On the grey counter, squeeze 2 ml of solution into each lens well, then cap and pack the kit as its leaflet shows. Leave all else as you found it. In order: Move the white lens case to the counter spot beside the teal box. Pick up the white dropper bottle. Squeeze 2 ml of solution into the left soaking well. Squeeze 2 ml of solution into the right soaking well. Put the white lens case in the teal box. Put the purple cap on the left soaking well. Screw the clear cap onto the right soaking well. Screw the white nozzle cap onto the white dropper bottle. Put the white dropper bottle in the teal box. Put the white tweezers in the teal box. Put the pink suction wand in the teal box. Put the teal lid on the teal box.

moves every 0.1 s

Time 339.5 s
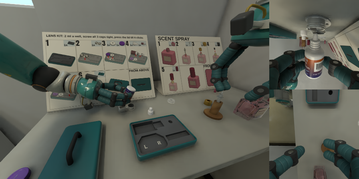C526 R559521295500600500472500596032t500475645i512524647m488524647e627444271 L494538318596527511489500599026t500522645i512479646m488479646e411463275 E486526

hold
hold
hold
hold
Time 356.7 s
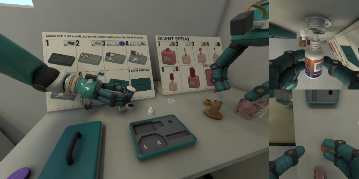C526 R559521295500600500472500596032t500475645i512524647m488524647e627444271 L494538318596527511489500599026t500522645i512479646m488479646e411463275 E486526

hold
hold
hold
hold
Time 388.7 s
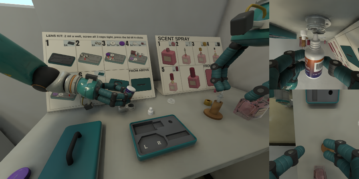C526 R559521295500600500472500596032t500475645i512524647m488524647e627444271 L494538318596527511489500599026t500522645i512479646m488479646e411463275 E486526

hold
hold
hold
hold
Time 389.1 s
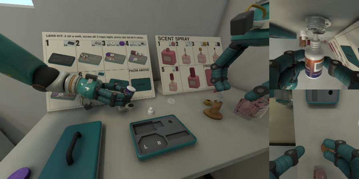C526 R559521295500600500472500596032t500475645i512524647m488524647e627444271 L494538318596527511489500599026t500522645i512479646m488479646e411463275 E486526

hold
hold
hold
hold
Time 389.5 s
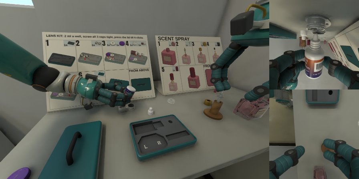C526 R559521295500600500472500596032t500475645i512524647m488524647e627444271 L494538318596527511489500599026t500522645i512479646m488479646e411463275 E486526

hold
hold
hold
hold
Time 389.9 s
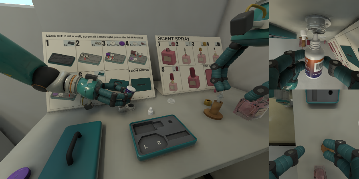C526 R559521295500600500472500596032t500475645i512524647m488524647e627444271 L494538318596527511489500599026t500522645i512479646m488479646e411463275 E486526

hold
hold
hold
hold
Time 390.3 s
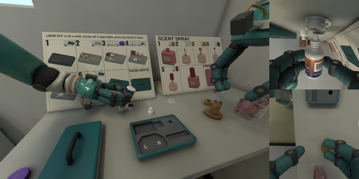C526 R559521295500600500472500596032t500475645i512524647m488524647e627444271 L494538318596527511489500599026t500522645i512479646m488479646e411463275 E486526

hold
hold
hold
hold
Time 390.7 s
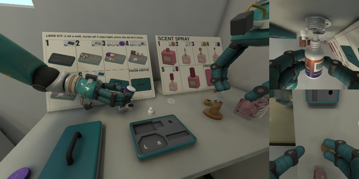C526 R559521295500600500472500596032t500475645i512524647m488524647e627444271 L494538318596527511489500599026t500522645i512479646m488479646e411463275 E486526

hold
hold
hold
hold
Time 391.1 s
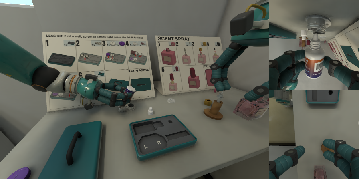C526 R559521295500600500472500596032t500475645i512524647m488524647e627444271 L494538318596527511489500599026t500522645i512479646m488479646e411463275 E486526

hold
hold
hold
hold
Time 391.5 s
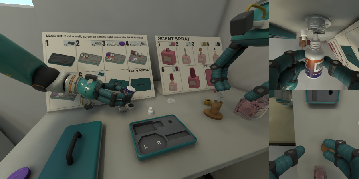C526 R559521295500600500472500596032t500475645i512524647m488524647e627444271 L494538318596527511489500599026t500522645i512479646m488479646e411463275 E486526

hold
hold
hold
hold
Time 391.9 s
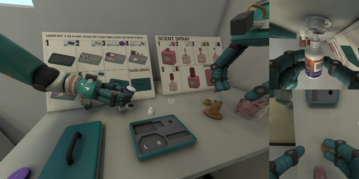C526 R559521295500600500472500596032t500475645i512524647m488524647e627444271 L494538318596527511489500599026t500522645i512479646m488479646e411463275 E486526

hold
hold
hold
hold
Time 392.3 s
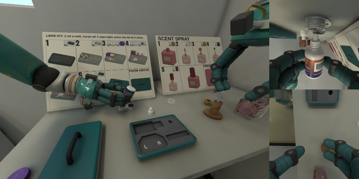C526 R559521295500600500472500596032t500475645i512524647m488524647e627444271 L494538318596527511489500599026t500522645i512479646m488479646e411463275 E486526

hold
hold
hold
hold
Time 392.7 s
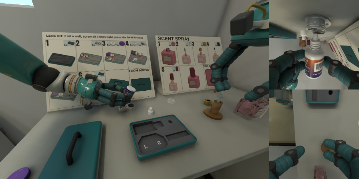C526 R559521295500600500472500596032t500475645i512524647m488524647e627444271 L494538318596527511489500599026t500522645i512479646m488479646e411463275 E486526

hold
hold
hold
hold
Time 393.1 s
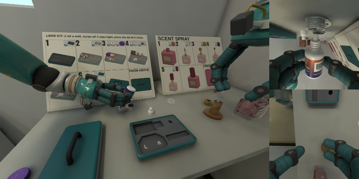C526 R559521295500600500472500596032t500475645i512524647m488524647e627444271 L494538318596527511489500599026t500522645i512479646m488479646e411463275 E486526

hold
hold
hold
hold
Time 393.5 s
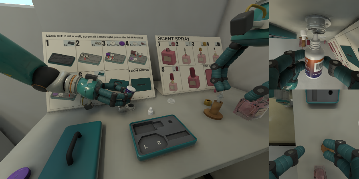C526 R559521295500600500472500596032t500475645i512524647m488524647e627444271 L494538318596527511489500599026t500522645i512479646m488479646e411463275 E486526

hold
hold
hold
hold
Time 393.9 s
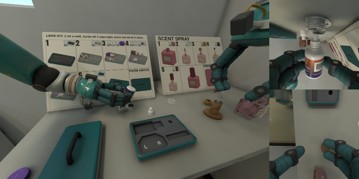C526 R559521295500600500472500596032t500475645i512524647m488524647e627444271 L494538318596527511489500599026t500522645i512479646m488479646e411463275 E486526

hold
hold
hold
hold
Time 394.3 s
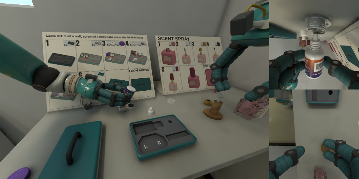C526 R559521295500600500472500596032t500475645i512524647m488524647e627444271 L494538318596527511489500599026t500522645i512479646m488479646e411463275 E486526

hold
hold
hold
hold
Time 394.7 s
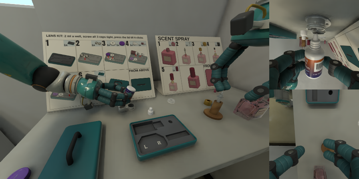C526 R559521295500600500472500596032t500475645i512524647m488524647e627444271 L494538318596527511489500599026t500522645i512479646m488479646e411463275 E486526

hold
hold
hold
hold
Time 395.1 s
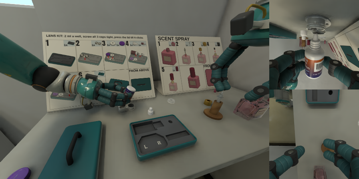C526 R559521295500600500472500596032t500475645i512524647m488524647e627444271 L494538318596527511489500599026t500522645i512479646m488479646e411463275 E486526

hold
hold
hold
hold
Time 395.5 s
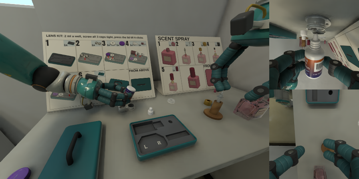C526 R559521295500600500472500596032t500475645i512524647m488524647e627444271 L494538318596527511489500599026t500522645i512479646m488479646e411463275 E486526

hold
hold
hold
hold
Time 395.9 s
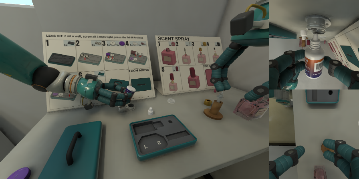C526 R559521295500600500472500596032t500475645i512524647m488524647e627444271 L494538318596527511489500599026t500522645i512479646m488479646e411463275 E486526

hold
hold
hold
hold
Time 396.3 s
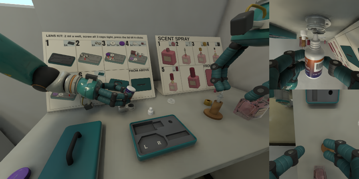C526 R559521295500600500472500596032t500475645i512524647m488524647e627444271 L494538318596527511489500599026t500522645i512479646m488479646e411463275 E486526

hold
hold
hold
hold
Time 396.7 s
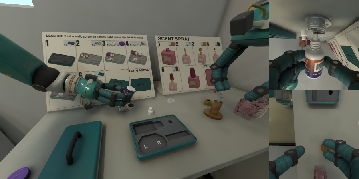C526 R559521295500600500472500596032t500475645i512524647m488524647e627444271 L494538318596527511489500599026t500522645i512479646m488479646e411463275 E486526

hold
hold
hold
hold
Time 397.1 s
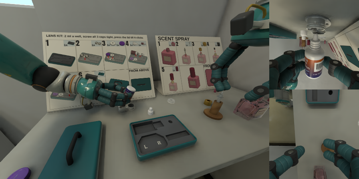C526 R559521295500600500472500596032t500475645i512524647m488524647e627444271 L494538318596527511489500599026t500522645i512479646m488479646e411463275 E486526

hold
hold
hold
hold
